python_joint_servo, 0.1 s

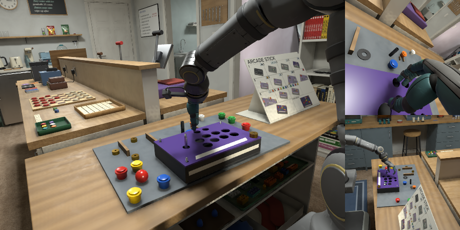R joints 34 14 37 109 -52 40 73, 522 -61 108, 0 -1 -100, 79 -62 0, 35, tips 13 16 104, 20 63 105, 5 63 105. Torso joints 448. Base. Camera -5 317 358, 82 -47 -31, -51 -86 -6
arm.servo_j([0.591, 0.251, 0.643, 1.895, -0.907, 0.705, 1.276])
arm.gripper.move(0.035)
arm.move_thumb(0.013, 0.016, 0.104)
arm.move_index(0.020, 0.063, 0.105)
arm.move_middle(0.005, 0.063, 0.105)
torso.move(0.448)
base.move(0.000, 0.000, 0.000)

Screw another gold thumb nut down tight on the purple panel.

arm.servo_j([0.581, 0.400, 0.724, 1.771, -0.892, 0.585, 0.947])
arm.move_thumb(0.012, 0.015, 0.104)
arm.move_index(0.021, 0.063, 0.105)
arm.move_middle(0.005, 0.064, 0.105)
